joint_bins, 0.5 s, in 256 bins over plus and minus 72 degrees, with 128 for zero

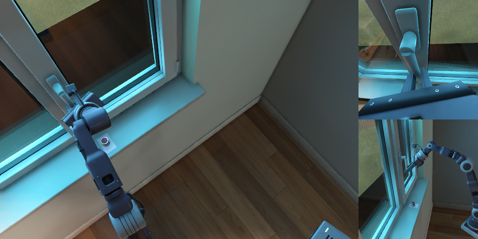R joints -18 16 11 56 11 64 -24, 570 241 335, 49 51 -70, 76 -65 6, 17. Camera 151 -76 1198, 39 -1 -92, -2 -100 0

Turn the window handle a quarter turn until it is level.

115 126 121 136 95 120 124 1
